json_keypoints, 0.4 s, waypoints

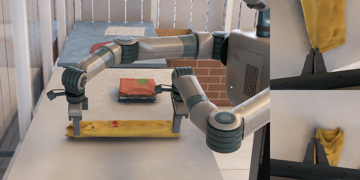R 745 -201 46, -13 -33 -94, -34 -87 35, 5. L 389 -65 45, -13 -33 -94, -33 -87 35, 4. Base. Camera 1246 1284 792, -42 -84 -35, -90 44 2
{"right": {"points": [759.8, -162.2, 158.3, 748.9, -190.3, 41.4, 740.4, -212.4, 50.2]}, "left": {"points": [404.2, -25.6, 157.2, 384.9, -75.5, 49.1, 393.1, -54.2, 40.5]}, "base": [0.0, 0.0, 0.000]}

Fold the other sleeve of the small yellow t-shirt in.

{"right": {"points": [768.6, -137.2, 137.3, 755.6, -172.0, 22.7, 748.2, -191.0, 31.4]}, "left": {"points": [413.0, -0.2, 137.0, 392.3, -54.1, 31.2, 399.5, -35.4, 22.5]}}
